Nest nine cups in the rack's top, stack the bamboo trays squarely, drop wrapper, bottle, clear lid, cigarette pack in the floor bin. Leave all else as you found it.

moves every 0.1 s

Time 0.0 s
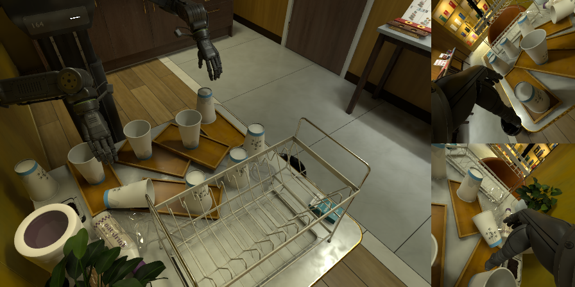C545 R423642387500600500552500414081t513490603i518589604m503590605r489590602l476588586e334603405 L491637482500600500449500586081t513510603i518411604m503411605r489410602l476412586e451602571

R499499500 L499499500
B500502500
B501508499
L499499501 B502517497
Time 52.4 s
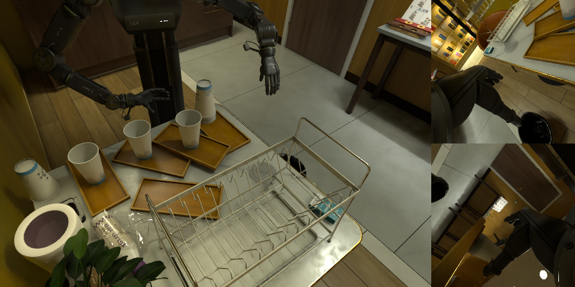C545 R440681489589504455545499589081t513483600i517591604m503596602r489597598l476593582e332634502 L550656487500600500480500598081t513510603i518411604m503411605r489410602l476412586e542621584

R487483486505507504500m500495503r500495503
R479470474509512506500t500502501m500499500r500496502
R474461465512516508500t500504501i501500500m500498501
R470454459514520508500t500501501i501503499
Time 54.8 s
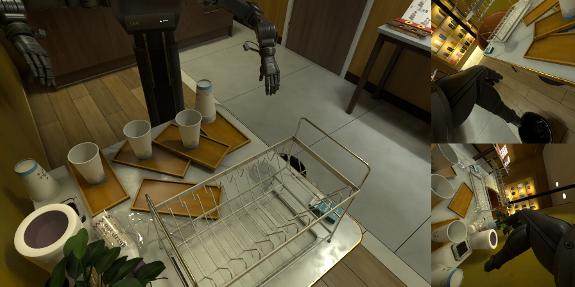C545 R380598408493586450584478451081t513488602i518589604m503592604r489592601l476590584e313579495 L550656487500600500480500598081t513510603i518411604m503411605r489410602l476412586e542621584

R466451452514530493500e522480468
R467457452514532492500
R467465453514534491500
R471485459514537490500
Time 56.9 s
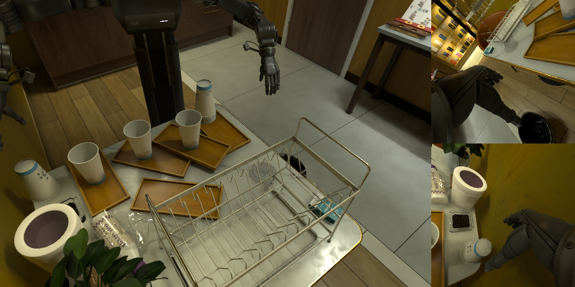C545 R361628383500600500485500401081t513488602i518589604m503592604r489592601l476590584e330582473 L550656487500600500480500598081t513510603i518411604m503411605r489410602l476412586e542621584

R491561493e508520494
R494551495
R497538498
R499522500
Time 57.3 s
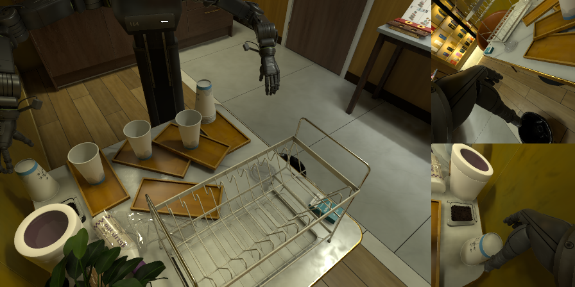C545 R359647380501600500485501401081t513488602i518589604m503592604r489592601l476590584e333589472 L550656487500600500480500598081t513510603i518411604m503411605r489410602l476412586e542622584

R499510501
hold
hold
hold
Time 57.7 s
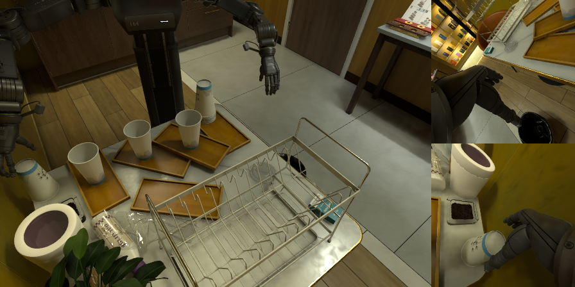C545 R359649380501600500485500401081t513488602i518589604m503592604r489592601l476590584e333590472 L550656487500600500480500598081t513510603i518411604m503411605r489410602l476412586e542622584

R499511501t500503501i500497501m500497501r500498501l500498501
R499522502500500501500t500508502i500492501m500491501r500492501l500494504
R499530502t500512502i500488501m500488501r500489501l500492505
R500529501t500509501m500488500r500488500
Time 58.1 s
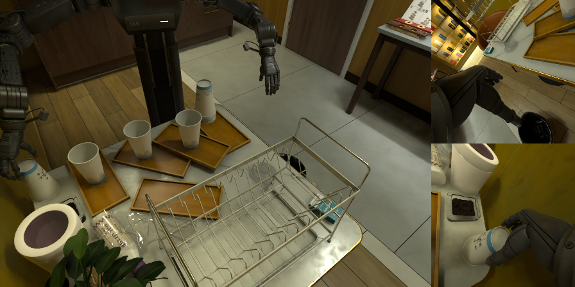C545 R359657381500600500485500401070t513497605i517577607m504581605r489582602l476583588e334592471 L550656487500600500480500598081t513510603i518411604m503411605r489410602l476412586e542622584

R500520501t500508500i500495498m500489500r500489500l501494503
R500509501499501500500i500501499m500495500r500495500
Rt500505500i500498500m500497500r500496500l500496502
Rt500502500i500499500m500499500r500495500l500494502
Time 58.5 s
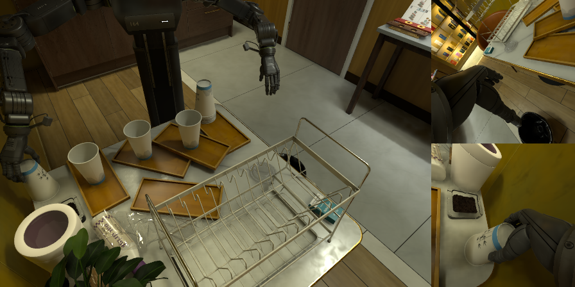C545 R359660381500600500484500401059t513503604i518574606m504575605r489574602l477578591e335595471 L550656487500600500480500598081t513510603i518411604m503411605r489410602l476412586e542622584

Rt500506501i500496500m500498500r500495500l500492501
Rt500511501i500495500m500496500
Rt500512500i500494500
Rm500495500r500499500
R499493501500499500500i500494500m500495499
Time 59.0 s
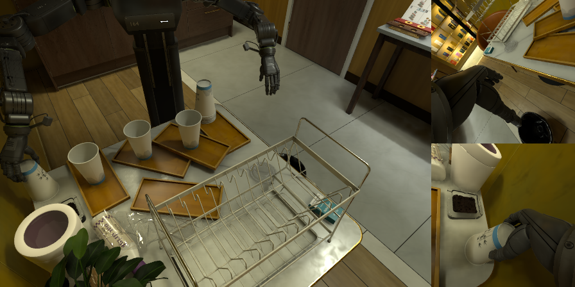C545 R359660381500600500484500401056t513506605i518573605m503574606r489570602l477571591e335595471 L550656487500600500480500598081t513510603i518411604m503411605r489410602l476412586e542622584

R499480501i500493500m500494499r500498500l500499500
R500463501500497500500t500510499m500494499r500498500
R500446501500493500500r500498500l500498500e490477505
R501434501500489500500t500511499i500493499m500494499r500498500e490474505
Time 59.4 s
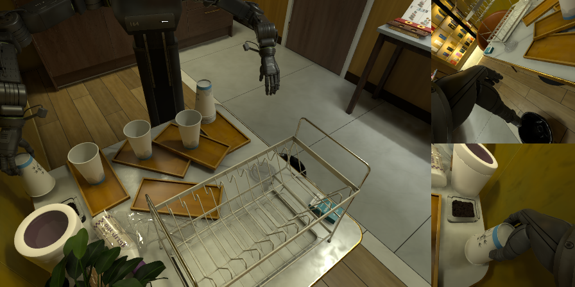C545 R359650380500600500488500401054t513506605i518571606m503573605r489568602l477569591e333590472 L550656487500600500480500598081t513510603i518411604m503411605r489410602l476412586e542622584

R500427502500487500500t499508500i500495500m500496500r500498500e490471505
R504426505500485500500t499506500i500497500m500497500
R511428510500483500500t499504500i500498500m500498500
R524435518500482500500t500503500i500499500
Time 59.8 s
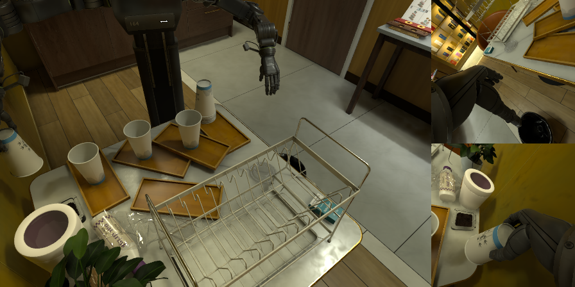C545 R360626382499600499505499400053t513506605i518571605m503572605r489567602l477568591e329581474 L550656487500600500480500598081t513510603i518411604m503411605r489410602l476412586e542622584

R537448528501481500500t500502500m500499500
R548464537501481500500t500501500i499500500
R556480542501482500500
R559492544500484500500t500501500e499495501
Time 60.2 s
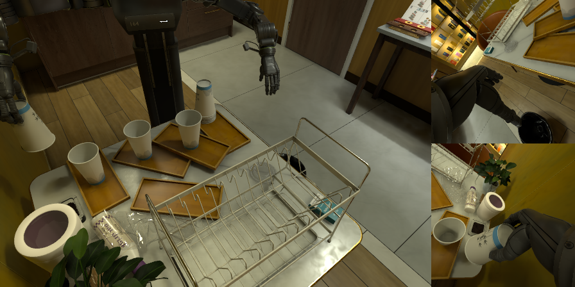C545 R375611392499600499526500404054t513505604i517571605m503572605r489567602l477568591e327577477 L550656487500600500480500598081t513510603i518411604m503411605r489410602l476412586e542622584

R561498546501485499500i501500500e501497499
R561501546501485499500t500501500e505495496
R562501547501485499500
R562501546501485499500
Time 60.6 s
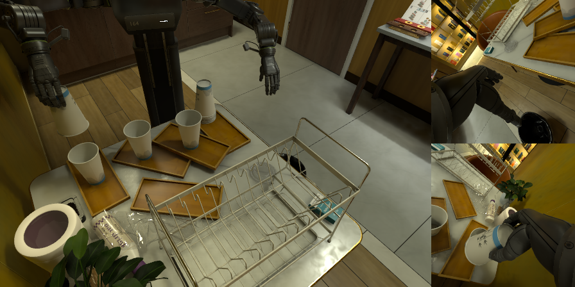C545 R396611407499600499543500410054t513505604i518571605m503572605r489567602l477568591e328576476 L550656487500600500480500598081t513510603i518411604m503411605r489410602l476412586e542622584

R562501546501485500500t500501500
R562501546501485499500
R562501547501485499500
R561501546501485499500
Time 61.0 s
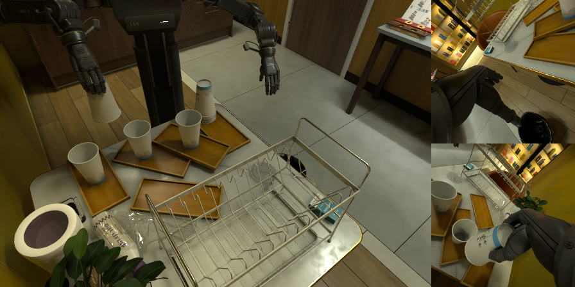C545 R417611423499600499558500419054t513505604i518571605m503572605r489567602l477568591e334575471 L550656487500600500480500598081t513510603i518411604m503411605r489410602l476412586e542622584

R561500546500485499500e535495478
R561501546500485500500e538493478
R561501546500485500500e543493478
R561501546501485499500e548495479
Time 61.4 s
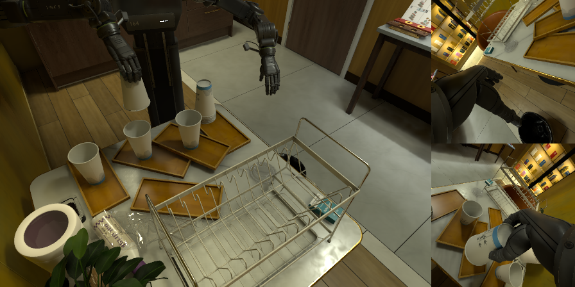C545 R438611438499600499572500430055t513505604i518571605m503572605r489567602l477568591e346573463 L550656487500600500480500598081t513510603i518411604m503411605r489410602l476412586e542621584

R561500546501486499500e551495481
R560500546501486499500e555494484
R559500546500485499500
R559499546500485499500
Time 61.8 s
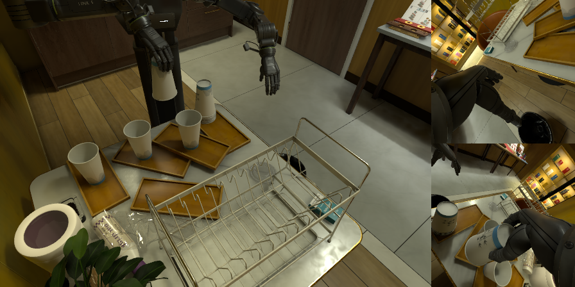C545 R459611454499600500583501444055t513505604i518571605m503572605r489567602l477568591e365571457 L550656487500600500480500598081t513510603i518411604m503411605r489410602l476412586e542621584

R560499546500485499500
R559499545500486499500
R558500544500486499500
R550502538500488499500e553500505
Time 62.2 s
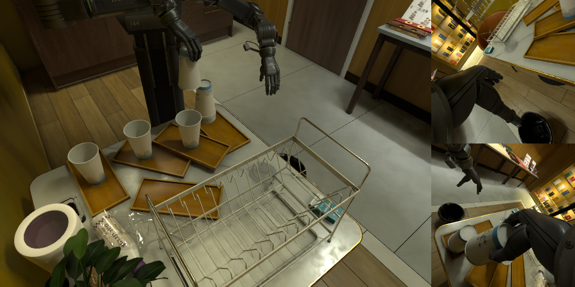C545 R480611469499600500591501459055t513504604i518571605m503572605r489567602l477568591e386571456 L550656487500600500480500598081t513510603i518411604m503411605r489410602l476412586e542621584

R537505529500490499500e541501506
R522506518500494499500
R510505509
R503502504
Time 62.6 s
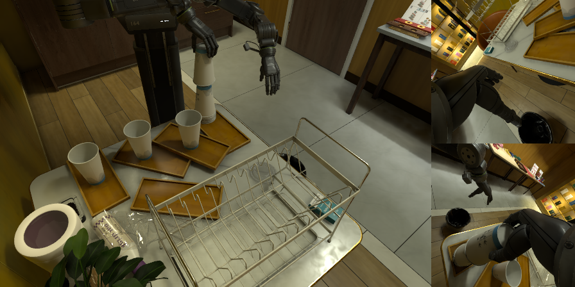C545 R490613477499600500594501467055t513504604i518571605m503572605r489567602l477568591e397571458 L550656487500600500480500598081t513510603i518411604m503411605r489410602l476412586e542621584

hold
hold
hold
R497511502501499499500
R494523502502499498500
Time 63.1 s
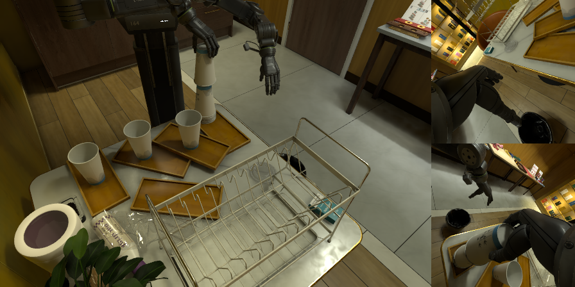C545 R491614477500600500595500467055t513504604i518571605m503572605r489567602l477568591e397572458 L550656487500600500480500598081t513510603i518411604m503411605r489410602l476412586e542621584

R494538502
R496546501
R498551501
R499552502e504527501
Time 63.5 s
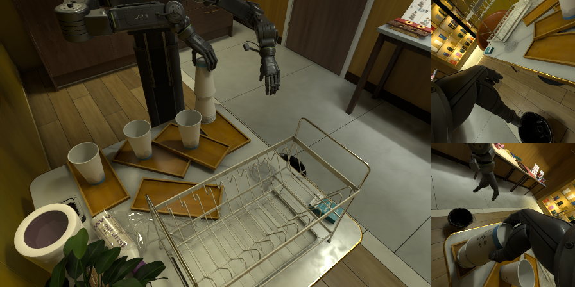C545 R490629477501600502595499468055t513504604i518571605m503572605r489567602l477568591e396581457 L550656487500600500480500598081t513510603i518411604m503411605r489410602l476412586e542621584

R499547502e504526502
R498541501e502523502
R498532501
R498525501
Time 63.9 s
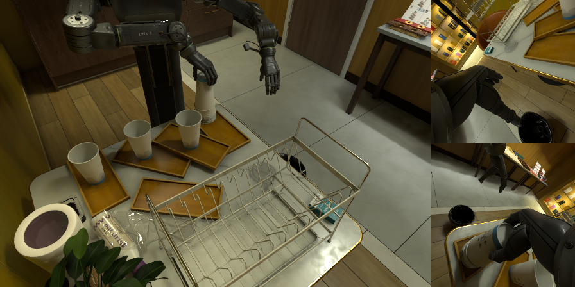C545 R490644477501600502595499468056t513504604i518571605m503572605r489567602l477568591e396589457 L550656487500600500480500598081t513510603i518411604m503411605r489410602l476412586e542621584

R499515501
R499508501t500506500
Rt500511500i499497500m500497500
Rt501515500i499495500m500495500
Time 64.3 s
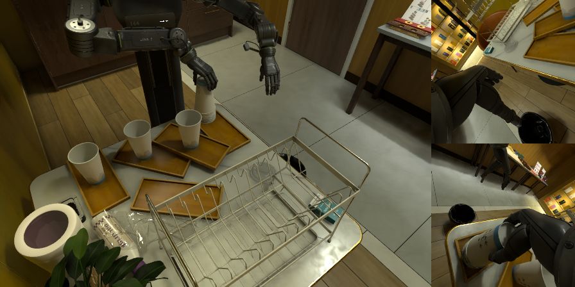C545 R490648477501600501595499468058t512503604i518572605m503573605r489568602l477568591e397592458 L550656487500600500480500598081t513510603i518411604m503411605r489410602l476412586e542621584

hold
Rt501513500
Rt500506500i500497500m500497500r500499500
R499498500t500499500i500499500m500499500r500499500
Rt500499500i500501500m500501500r500501500l500501500
R499497500t500498500i500502500m500502500r500502500l500502500
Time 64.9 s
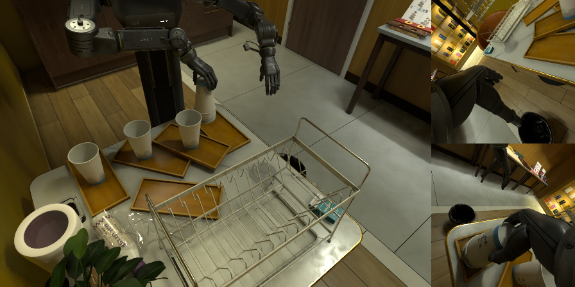C545 R490648477501600502595499468059t513501604i518572605m503574606r489568602l477569591e397592458 L550656487500600500480500598081t513510603i518411604m503411605r489410602l476412586e542621584

R499491501t500499500i500503500m500503500r500503500l500503500
R499481501t500498500i500503500m500503500r500503500l500503500
R497468497503503498500t500493500i500509500m500508500r500512500l500511498
R494455489509507493500t500489499i500513499m500512500r501517500l499516495
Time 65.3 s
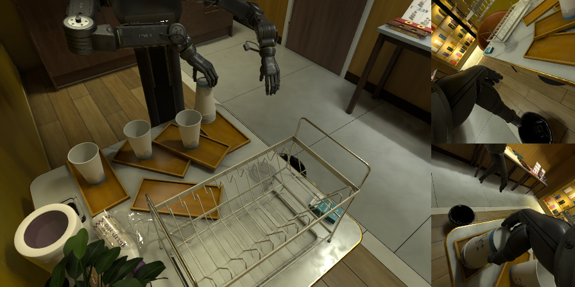C545 R490642477502600502595499467068t513498604i518578606m503579606r489575603l477575591e396589457 L550656487500600500480500598081t513510603i518411604m503411605r489410602l476412586e542621584

R490450480517512488500t500486496i500516496m500516497r501518497l500516492e466491494
R487452471524516484500t500487494i500515493m500515494r501516495l500514490e457499495
R482461464529519481500i500510495m500510495r500512495e450510498
R477471459531521479500
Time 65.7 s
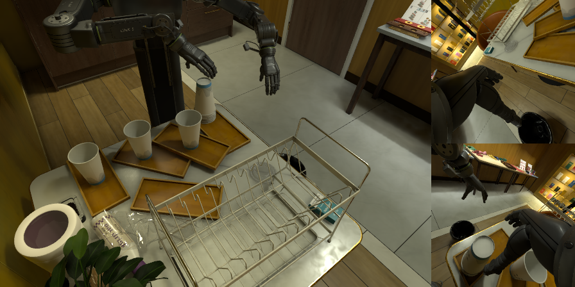C545 R487626469520595525587494451081t513482599i518596600m503597601r490596598l478592583e383588455 L550656487500600500480500598081t513510603i518411604m503411605r489410602l476412586e542621584

R470481456530523478500l499503497
R463491453529524477500l499503497
R456498452527525476500
R448503451525525476500
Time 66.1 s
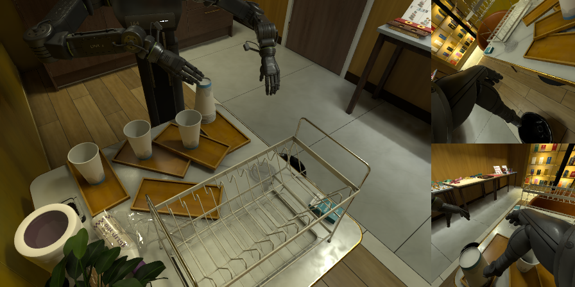C545 R477621454553572544568495427081t513481598i518598599m503598600r489599597l477594582e362598459 L550656487500600500480500598081t513510603i518411604m503411605r489410602l476412586e542621584

R441504452522525476500e438525530
R436505455518524477500e441518533
R434510459515523478500e445514536
R433518464512521479500
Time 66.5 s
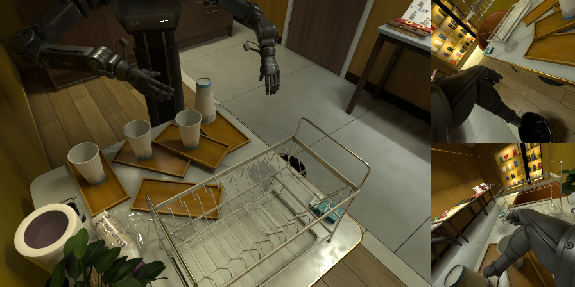C545 R457621438581544539544498410081t513481598i518598599m503598600r489599597l477594581e342606470 L550656487500600500480500598081t513510603i518411604m503411605r489410602l476412586e542621584

R435529469509519481500
R440541475507517484500
R444550480505515486500
R446556485503513488500
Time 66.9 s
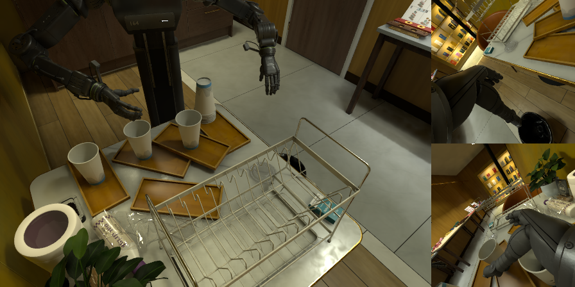C545 R437633427594522524524500403081t513481598i518598599m503598600r489599597l477594581e331618485 L550656487500600500480500598081t513510603i518411604m503411605r489410602l476412586e542621584

R446559488502512488500
R446560489501512489500
R448561490501511488500
R451560491501511489500
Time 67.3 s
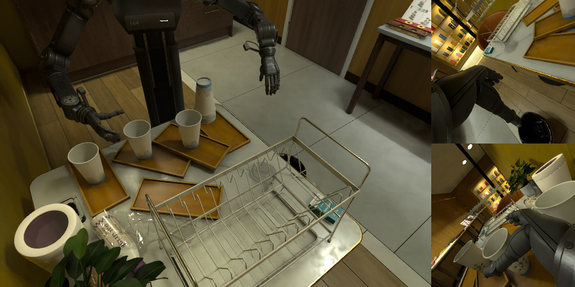C545 R419652422599510511511500401081t513481598i518598599m503598600r489599597l477595581e338640505 L550656487500600500480500598081t513510603i518411604m503411605r489410602l476412586e542621584

R466554493501509490500
R488543497500506493500
R504529499500503496500e524513501
R509516501
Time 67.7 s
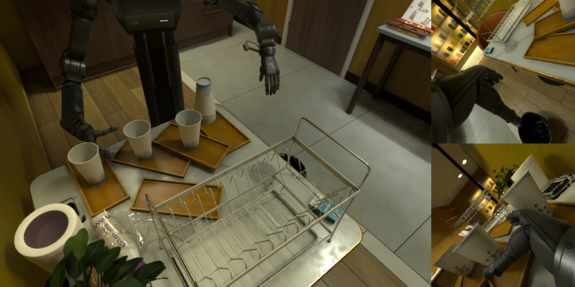C545 R411668420600500502502500400081t513481598i518598599m503598600r489599597l477595581e349649511 L550656487500600500480500598081t513510603i518411604m503411605r489410602l476412586e542621584

hold
hold
hold
hold
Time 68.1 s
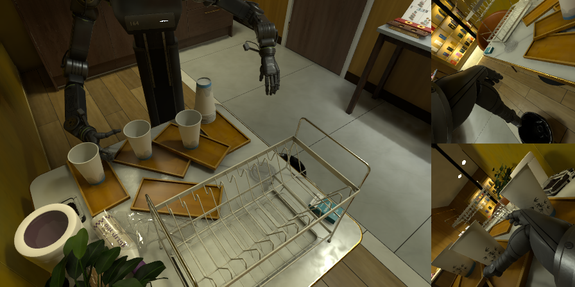C545 R412669420600500502502500400081t513481598i518598599m503598600r489599597l477595580e350649511 L550656487500600500480500598081t513510603i518411604m503411605r489410602l476412586e542621584

R509499501t500504502i500494503m500495503r500494503l499495504
R519499501
R530499501t500503502i500495503m500495503r500495503l500496503
R536499501t500502502m500497502r500497502
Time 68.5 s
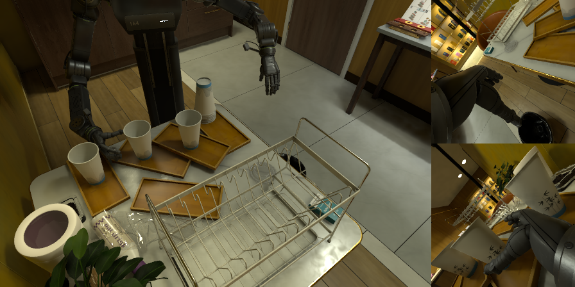C545 R419669420600500502502500400081t512484600i518592602m503593604r489593600l476590584e353650510 L550656487500600500480500598081t513510603i518411604m503411605r489410602l476412586e542621584

R539499501
R540499502t500503501
R535499502t500504501i500498501m500499500
R528500502t500501501i500499500
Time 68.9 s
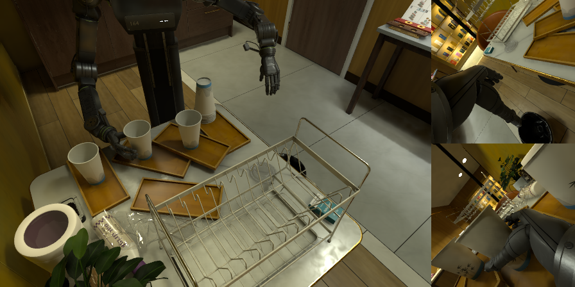C545 R432669420600500502502500400081t512488602i518591603m503591604r490592601l477590584e360652509 L550656487500600500480500598081t513510603i518411604m503411605r489410602l476412586e542621584

R517500501
Ri500501500
Rm500501500
hold
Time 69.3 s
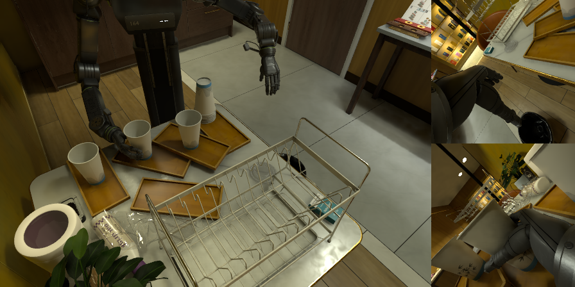C545 R436669420600500502502500400081t512487602i518592603m503592604r490592601l477590584e363653508 L550656487500600500480500598081t513510603i518411604m503411605r489410602l476412586e542621584

R499499501
hold
Rt500507502i500493502m500494501r500494501l500494503
Rt500513502i500487502m500488501r500489501l500490506
Rm500489501r500489501
Rt500504500i500497500r500495500l500496502
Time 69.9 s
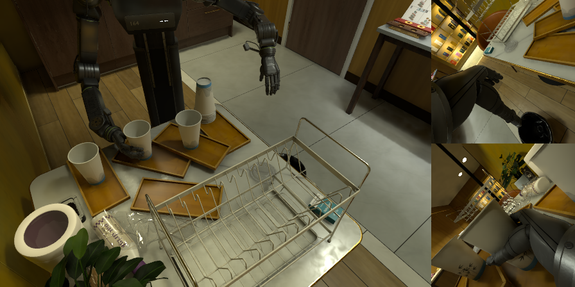C545 R436669420600500502502500400072t513497604i518580605m503582605r490582602l477582589e362653508 L550656487500600500480500598081t513510603i518411604m503411605r489410602l476412586e542621584

Rt500495500m500502500r500497500l500498501
Rt500499501i500498501m500502500
Rt500506501i500496501m500501500
hold
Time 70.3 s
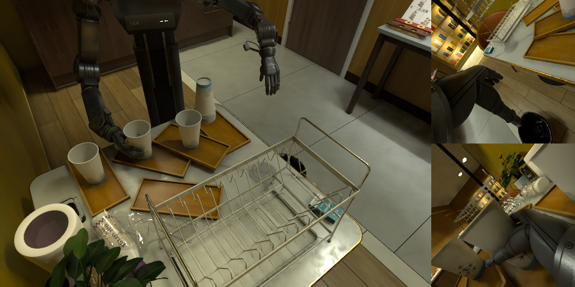C545 R436669420600500502502500400074t512495605i518581606m503582605r490579602l477580590e362653508 L550656487500600500480500598081t513510603i518411604m503411605r489410602l476412586e542621584

R500492502498500501500t500511502i500491500m500495499r500496500l500497501
R502479503495499503500i500490500m500494500r500494500l500495502e484495497
R508468509488497508500t501509502i499490500m500494500r500494500l500495501e479492494
R517464517476493516500t501510501r500499500l500497501
